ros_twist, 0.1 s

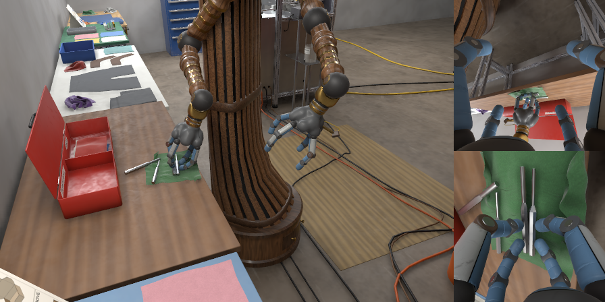R -76 -598 878, -33 -26 -91, 94 -16 -30, 34, tips 0 -27 179, 27 0 179, 0 27 179, -26 0 179. L 331 -480 983, -50 -14 -86, 78 -51 -37, 160, tips 0 89 179, 90 0 179, 0 -90 179, -90 0 179. Base. Camera 654 -1505 1599, -42 75 -51, 88 47 -3

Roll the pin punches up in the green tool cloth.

right_twist: {linear: {x: 0.004, y: 0.001, z: 0.026}, angular: {x: 0.00, y: 0.00, z: 0.00}}
right_gripper: {position: 0.034}
right_thumb: {thumb_x: 0.000, thumb_y: 0.000, thumb_z: 0.000}
right_index: {index_x: 0.000, index_y: 0.000, index_z: 0.000}
right_middle: {middle_x: 0.000, middle_y: 0.000, middle_z: 0.000}
right_ring: {ring_x: 0.000, ring_y: 0.000, ring_z: 0.000}
left_twist: {linear: {x: 0.000, y: 0.000, z: 0.000}, angular: {x: 0.00, y: 0.00, z: 0.00}}
left_gripper: {position: 0.159}
left_thumb: {thumb_x: 0.000, thumb_y: 0.000, thumb_z: 0.000}
left_index: {index_x: 0.000, index_y: 0.000, index_z: 0.000}
left_middle: {middle_x: 0.000, middle_y: 0.000, middle_z: 0.000}
left_ring: {ring_x: 0.000, ring_y: 0.000, ring_z: 0.000}
cmd_vel: {linear: {x: 0.000, y: 0.000}, angular: {z: 0.00}}
